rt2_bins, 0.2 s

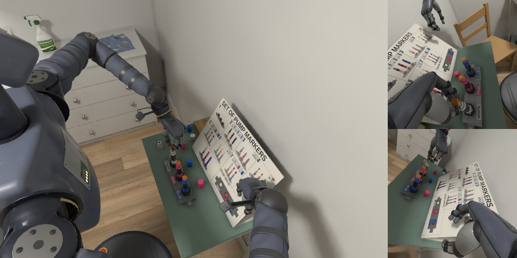R 519 -157 203, 0 0 -100, 34 94 0, 45, tips 15 16 124, 23 77 125, 6 77 125, -10 40 66, -22 40 60. L 408 201 142, -13 -4 -99, -50 86 3, 11, tips 14 -29 124, 24 -55 126, 6 -55 125, -10 -42 56, -22 -42 51. Camera 243 -423 929, 26 63 -73, 91 -41 -3

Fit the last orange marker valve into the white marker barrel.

0 128 128 128 128 128 128 134 128 128 128 128 128 128 128 128 128 128 128 128 128 128 128 128 128 122 128 128 128 255 128 128 128 128 128 128 128 128 128 128 128 128 128 128 128
